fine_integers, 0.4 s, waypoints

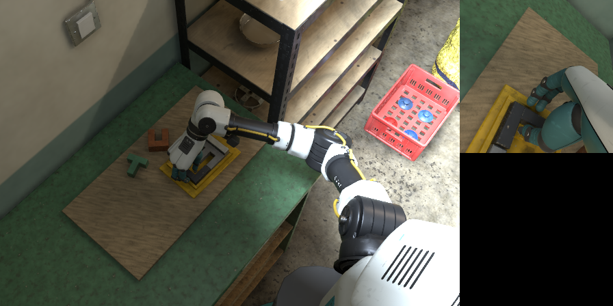R 425 -411 55, -1 0 -100, 54 84 0, 26, tips 14 26 124, 24 67 126, 7 67 125, -10 43 55, -22 42 51. Base. Camera 228 160 1295, 7 -46 -88, -98 -18 2
42452,-41149,5499,-8737,-30030,-5,2582,1428,2590,12440,2434,6663,12596,693,6680,12543,-1034,4322,5549,-2201,4180,5080,0,0,0

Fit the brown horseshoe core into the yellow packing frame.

43645,-42143,7492,-9922,-29708,8,7086,1529,367,12435,2386,8956,12549,692,8935,12541,-1021,4055,6498,-2085,3869,5760,-1,-1,3
